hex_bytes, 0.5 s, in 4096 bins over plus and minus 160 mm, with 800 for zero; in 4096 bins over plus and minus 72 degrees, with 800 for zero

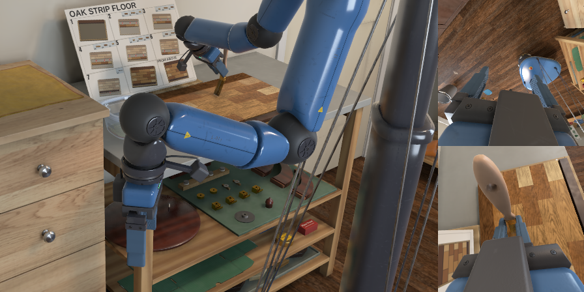R 54 709 1949, 51 73 45, 66 0 -75, 22. L -85 618 860, 0 100 0, 7 0 100, 94. Base. Camera 1626, 3 45 89, 100 -7 0

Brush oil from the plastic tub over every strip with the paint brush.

D5C7FED2C8028A17FCFFF800800800800800800000800800800
